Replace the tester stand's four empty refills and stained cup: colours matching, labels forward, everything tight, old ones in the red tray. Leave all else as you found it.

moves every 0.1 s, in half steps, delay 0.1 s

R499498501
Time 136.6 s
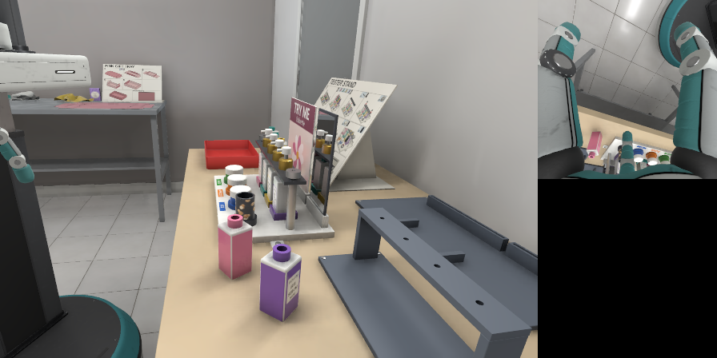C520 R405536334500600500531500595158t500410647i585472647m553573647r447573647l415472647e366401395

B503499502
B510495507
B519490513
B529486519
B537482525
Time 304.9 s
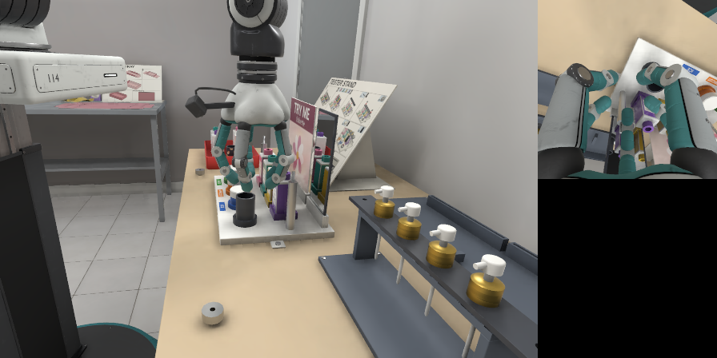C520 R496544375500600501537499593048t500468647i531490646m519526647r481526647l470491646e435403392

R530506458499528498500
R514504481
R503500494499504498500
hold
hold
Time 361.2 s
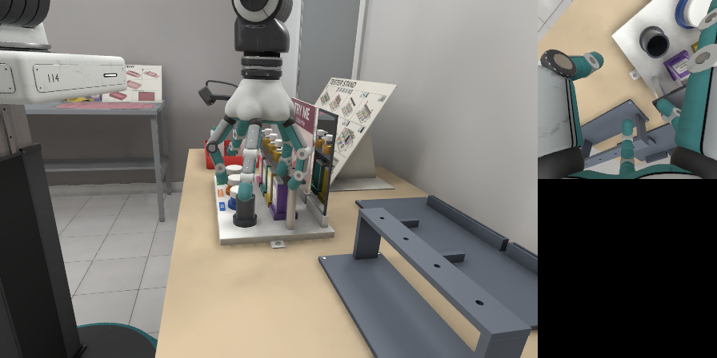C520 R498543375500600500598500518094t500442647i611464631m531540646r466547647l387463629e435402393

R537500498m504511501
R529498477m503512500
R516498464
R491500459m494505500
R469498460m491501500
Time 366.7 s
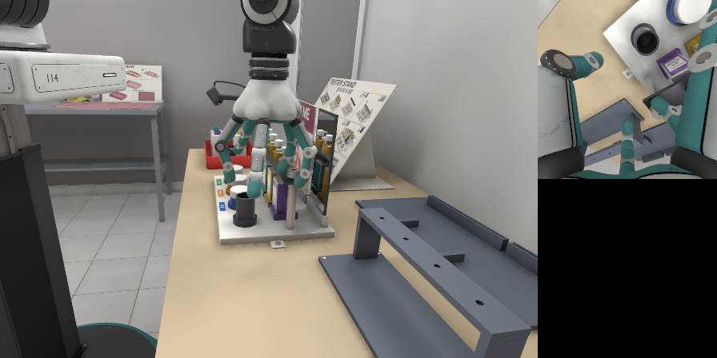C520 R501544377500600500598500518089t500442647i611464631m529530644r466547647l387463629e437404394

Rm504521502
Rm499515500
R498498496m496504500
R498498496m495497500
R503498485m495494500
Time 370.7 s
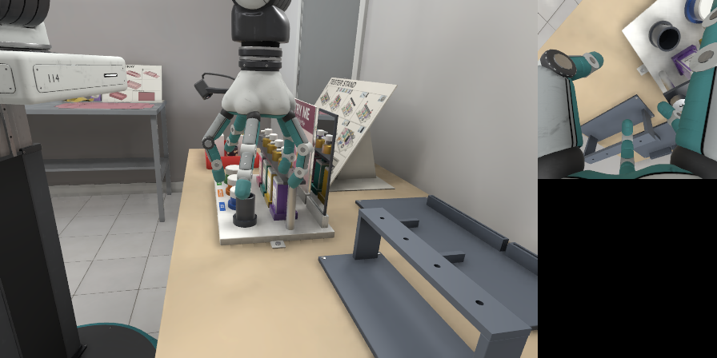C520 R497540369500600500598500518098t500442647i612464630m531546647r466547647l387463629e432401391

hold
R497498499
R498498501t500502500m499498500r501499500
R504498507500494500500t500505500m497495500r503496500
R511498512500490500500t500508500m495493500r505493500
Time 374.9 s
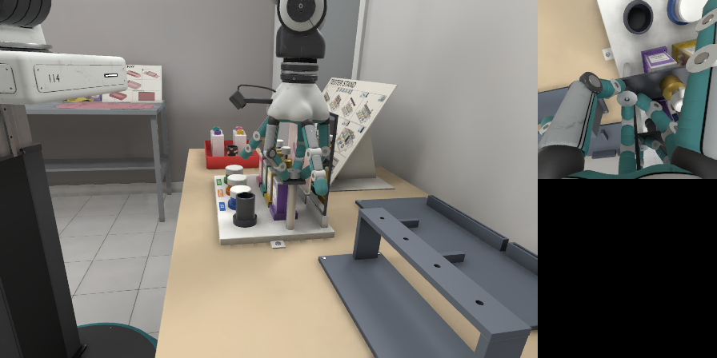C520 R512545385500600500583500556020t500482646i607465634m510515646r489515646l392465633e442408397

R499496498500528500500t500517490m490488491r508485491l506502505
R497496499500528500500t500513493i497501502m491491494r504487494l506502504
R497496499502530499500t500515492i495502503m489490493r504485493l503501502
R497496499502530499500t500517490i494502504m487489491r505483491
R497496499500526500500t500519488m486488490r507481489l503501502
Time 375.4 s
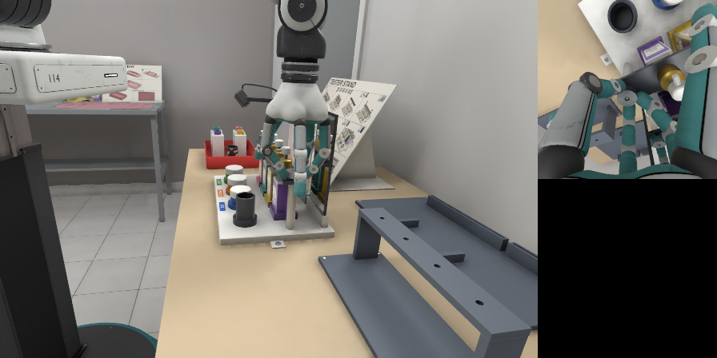C520 R512545385500600500596500529020t500482646i599468640m512513646r491517646l401468640e442408397

R499496498500516500500i496501502m485489490r506481489
hold
Rm484490490r505480489
Ri498501501
Rt500514492m490491493r506486492
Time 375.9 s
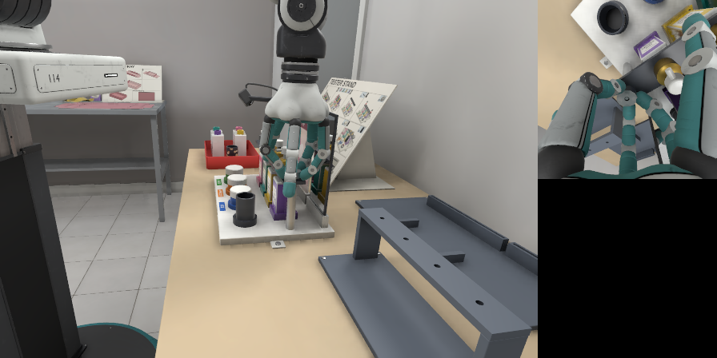C520 R512545385500600500598500517020t500482645i593470644m512512646r491516646l403469642e442408397

Rt500505498i499500500m496497498r502495498
Rt500499500i501500500m501500500r500501500
Rm500501500
Rt500500499
Rt500500499m500501499r499501499
Rt500498499m501503499r498502499
Rt500493500i506498496m504508500r494505500l494498496
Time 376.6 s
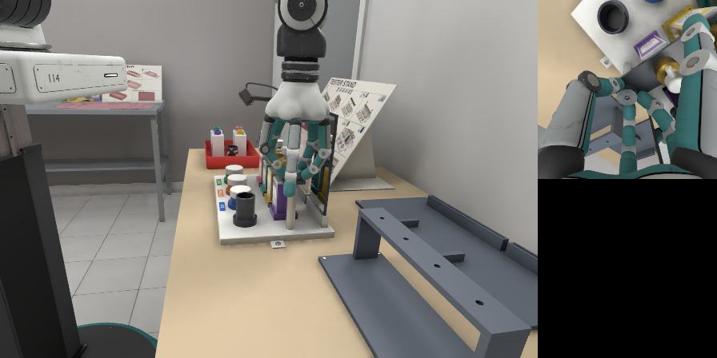C520 R512544385500600500599500517024t500480646i593470644m514513646r491518646l404469642e442408397

Rt500488500i513496491m505511500r492507500l491497494
Rt500489501i514495490m505511501r492507501l491497494
Rt500494501i513495490l494498495
Ri509497493l496499496
R497496499i506498495l494498494
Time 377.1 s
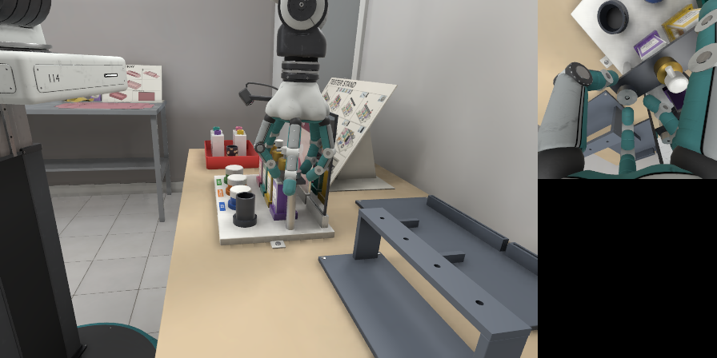C520 R512544385500600500599500517047t500468646i607465635m519525646r482525646l395466636e442408397

R496482497m500501500r499501500l493498494
R494464497l494498495
R481454490i501500499
R462452480
R439448468
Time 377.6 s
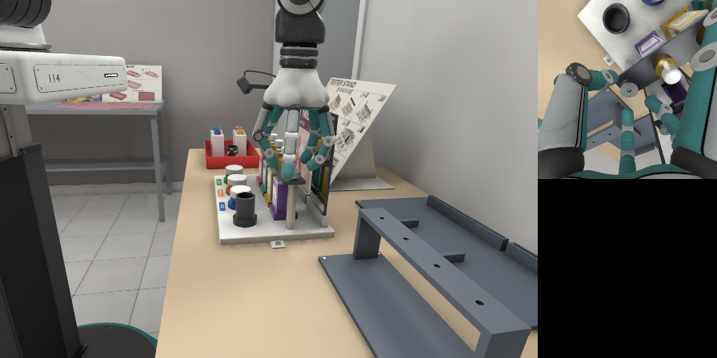C520 R510538384500600500599500517050t500467647i612464630m520527647r481527647l387463629e438404397

R420444459
R410444456
R405446457
R411452458
R422458463
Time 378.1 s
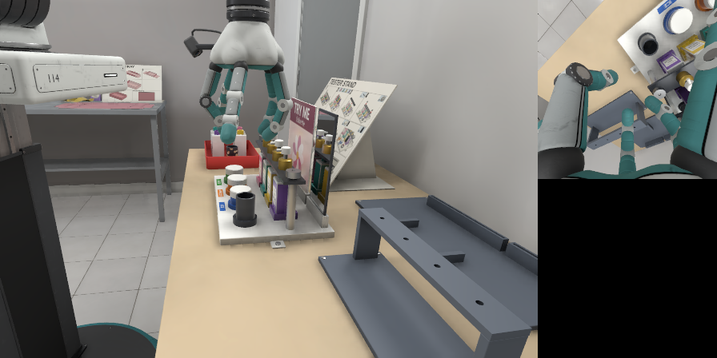C520 R490524373501600501599499517050t500467647i613464629m520527647r481527647l387463629e418392397

R441470471
R459480479
R478490489
hold
hold
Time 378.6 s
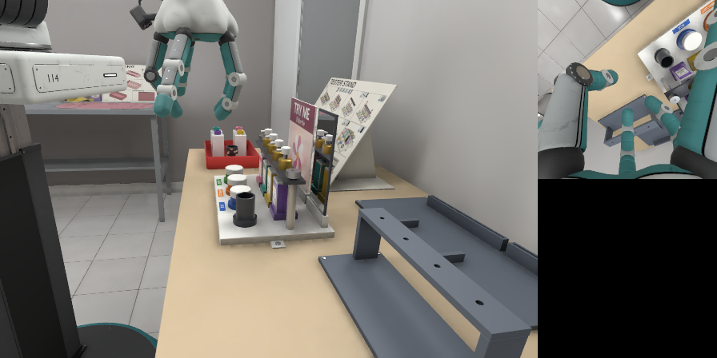C520 R476516367500600501599499517050t500467647i613464629m520527647r481527647l387463629e405388398

hold
hold
hold
hold
hold
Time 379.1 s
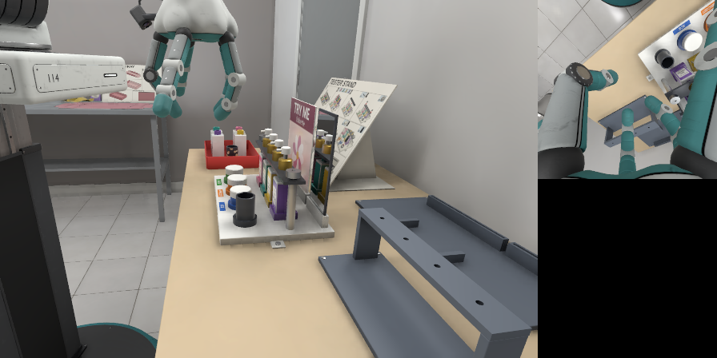C520 R476517367500600500599500517050t500467647i613464629m520527647r481527647l387463629e405388398

hold
hold
hold
hold
hold
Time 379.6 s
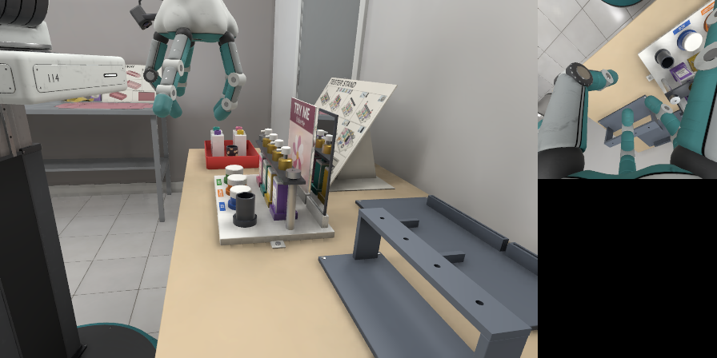C520 R476517367500600500599500517050t500467647i613464629m520527647r481527647l387463629e405388398

done
